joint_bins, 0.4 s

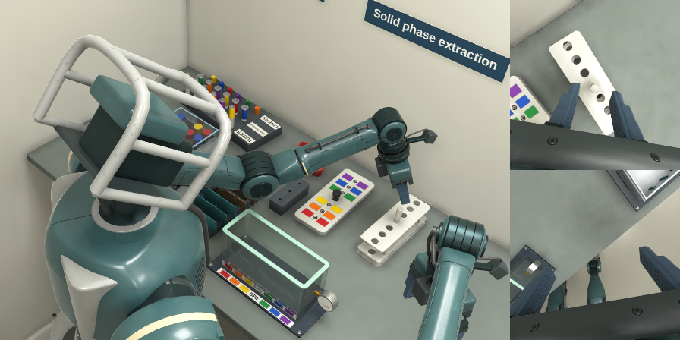R joints 102 45 -85 92 -81 103 -131, 488 -227 276, 0 0 -100, 0 -100 0, 110. L joints 64 -1 -9 50 12 -94 171, 685 158 159, 32 -11 -94, -31 -95 1, 40. Torso joints 442. Base. Camera -48 -694 1188, 28 68 -68, 94 -34 6

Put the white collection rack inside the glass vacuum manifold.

128 128 128 128 128 128 128 255 123 127 128 121 127 139 125 92 128 128 128 128
